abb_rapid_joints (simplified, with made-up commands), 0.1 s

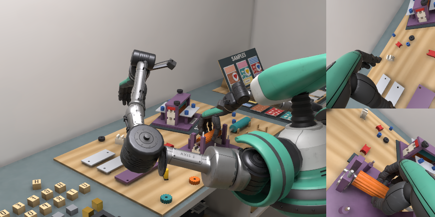R joints 93 36 -65 119 56 -90 60, 515 -21 895, -1 5 -100, 96 26 0, 27, tips 15 25 124, 21 68 125, 5 68 125, -13 68 122, -28 65 109. L joints 132 62 -85 97 92 -82 22, 578 260 1050, -1 0 -100, -97 26 1, 96, tips 15 12 123, 21 -106 124, 4 -106 125, -13 -107 122, -28 -104 102. Torso joints 123. Base. Camera -527 974 1566, 75 -56 -37, -59 -81 2
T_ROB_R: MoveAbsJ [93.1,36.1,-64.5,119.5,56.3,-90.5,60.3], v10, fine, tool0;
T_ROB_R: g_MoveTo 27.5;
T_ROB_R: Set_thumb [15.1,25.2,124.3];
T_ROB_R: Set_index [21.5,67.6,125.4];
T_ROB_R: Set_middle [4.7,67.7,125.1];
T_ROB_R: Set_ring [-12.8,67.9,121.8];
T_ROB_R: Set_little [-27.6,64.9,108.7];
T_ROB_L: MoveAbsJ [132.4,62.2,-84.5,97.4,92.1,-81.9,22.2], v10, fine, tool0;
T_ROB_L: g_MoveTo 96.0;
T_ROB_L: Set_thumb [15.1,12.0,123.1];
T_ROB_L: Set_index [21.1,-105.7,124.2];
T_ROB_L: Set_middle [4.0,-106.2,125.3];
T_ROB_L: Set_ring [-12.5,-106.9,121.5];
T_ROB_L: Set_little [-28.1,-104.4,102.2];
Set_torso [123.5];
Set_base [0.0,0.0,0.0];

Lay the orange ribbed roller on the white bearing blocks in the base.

T_ROB_R: MoveAbsJ [92.3,36.4,-64.8,119.8,55.7,-89.9,60.5], v40, fine, tool0;
T_ROB_R: g_MoveTo 12.3;
T_ROB_R: Set_thumb [15.5,52.2,115.2];
T_ROB_R: Set_index [20.9,52.2,120.4];
T_ROB_R: Set_middle [4.3,58.6,122.5];
T_ROB_R: Set_ring [-12.5,63.6,120.7];
T_ROB_R: Set_little [-27.7,64.5,108.6];
Set_base [0.0,-0.2,0.0];
